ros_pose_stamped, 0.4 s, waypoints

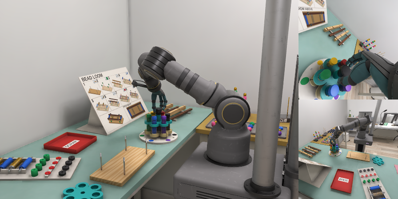R 444 -310 141, 2 2 -100, -19 -98 -2, 44, tips 13 11 105, 18 67 106, 3 68 106. Base. Camera -102 894 501, 43 -87 -23, -90 -44 -1
pose: {position: {x: 0.4443, y: -0.3100, z: 0.1408}, orientation: {x: -0.995, y: 0.095, z: -0.008, w: 0.008}}
gripper: {position: 0.0443}
thumb: {thumb_x: 0.0128, thumb_y: 0.0110, thumb_z: 0.1048}
index: {index_x: 0.0176, index_y: 0.0674, index_z: 0.1057}
middle: {middle_x: 0.0034, middle_y: 0.0683, middle_z: 0.1058}
base: {forward: 0.0000, left: 0.0000, turn_left: 0.000}

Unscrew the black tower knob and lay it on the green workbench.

pose: {position: {x: 0.4440, y: -0.3102, z: 0.1398}, orientation: {x: -0.846, y: 0.533, z: -0.002, w: 0.001}}
gripper: {position: 0.0448}
thumb: {thumb_x: 0.0126, thumb_y: 0.0111, thumb_z: 0.1049}
index: {index_x: 0.0175, index_y: 0.0676, index_z: 0.1057}
middle: {middle_x: 0.0034, middle_y: 0.0684, middle_z: 0.1058}
base: {forward: 0.0001, left: 0.0001, turn_left: 0.000}
